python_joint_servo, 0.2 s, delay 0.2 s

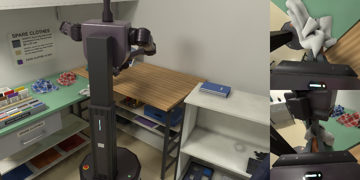R joints 62 6 -101 60 -50 46 14, 344 147 910, -61 67 -43, 74 68 0, 18. L joints 87 47 -121 126 -63 -20 84, 312 177 912, 0 0 -100, 98 18 0, 9. Torso joints 839. Base. Camera -1353 -512 1661, 88 20 -43, 23 -97 2
right.servo_j([1.083, 0.100, -1.760, 1.047, -0.878, 0.806, 0.250])
right.gripper.move(0.018)
left.servo_j([1.524, 0.829, -2.108, 2.193, -1.106, -0.353, 1.471])
left.gripper.move(0.009)
torso.move(0.839)
base.move(0.000, 0.000, 0.000)

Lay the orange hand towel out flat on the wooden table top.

right.servo_j([1.082, 0.095, -1.762, 1.041, -0.879, 0.808, 0.251])
right.gripper.move(0.003)
left.servo_j([1.525, 0.829, -2.108, 2.193, -1.106, -0.351, 1.471])
left.gripper.move(0.005)
